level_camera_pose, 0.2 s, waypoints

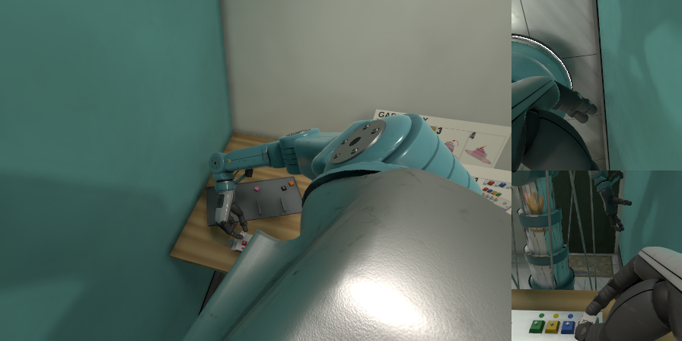R -43 631 312, 54 76 -35, -54 -1 -84, 3, tips 15 34 124, 16 60 125, 7 44 65. L -285 717 -184, -38 24 89, -12 -97 21, 96, tips 15 12 123, 21 -106 124, 4 -106 125. Base. Head -58 48. Camera 695, 0 74 67, 100 0 0
R489658328554576465446499416003t500500500i500500500m500500500 L429679204462524589488403521096t500500500i500500500m500500500 B500500500 E500500

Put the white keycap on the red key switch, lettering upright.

R490659324561576478467499405000t501506498i501494498 E501500
